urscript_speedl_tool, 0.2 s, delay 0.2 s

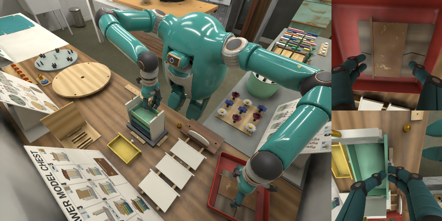R -55 529 476, 0 100 -1, 64 0 76, 1, tips 0 -9 146, 12 9 146, -12 8 147. L 274 629 158, 2 100 2, -43 3 -90, 96, tips 0 59 145, 12 -54 147, -12 -54 147. Base. Camera 668, 1 76 65, 100 -1 0

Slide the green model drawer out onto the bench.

speedl(in_tool([-0.002, 0.037, -0.002, 0.00, 0.00, 0.00]), a=5) # right
rq_move(255) # right
set_thumb([0.000, 0.000, 0.000]) # right
set_index([0.000, 0.000, 0.000]) # right
set_middle([0.000, 0.000, 0.000]) # right
speedl(in_tool([-0.170, -0.045, -0.122, -0.02, 0.00, 0.16]), a=5) # left
rq_move(68) # left
set_thumb([0.000, 0.000, 0.000]) # left
set_index([0.000, 0.000, 0.000]) # left
set_middle([0.000, 0.000, 0.000]) # left
set_base([0.000, 0.000, 0.00])
